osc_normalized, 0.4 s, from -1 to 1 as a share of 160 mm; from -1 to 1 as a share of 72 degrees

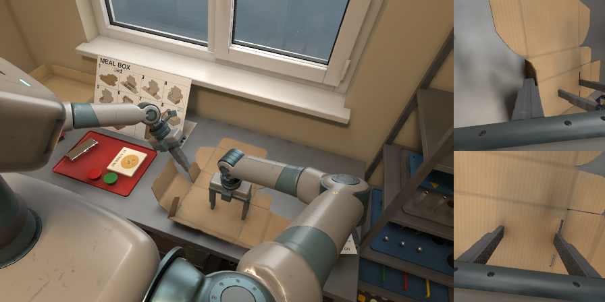R 561 -91 15, 1 0 -100, 1 -100 0, 104. L 651 106 58, 0 -54 -84, 0 -84 54, 0. Base. Camera -12 -248 968, 65 20 -73, 35 -94 5

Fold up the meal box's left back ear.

[0.000, 0.000, 0.000, 0.000, 0.000, 0.000, -0.64, -0.002, -0.293, -0.118, 0.200, 0.002, 0.000, 1.00, 0.000, 0.000, 0.000]
